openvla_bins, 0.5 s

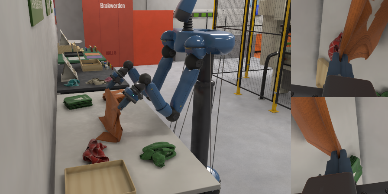R -277 -68 2031, -67 74 4, -69 -60 -41, 5. L -150 63 1631, -66 75 3, 69 59 41, 4. Base. Camera 800, 0 -95 -31

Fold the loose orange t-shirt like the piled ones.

166 161 152 131 131 119 18 167 161 152 130 130 121 0 128 128 128
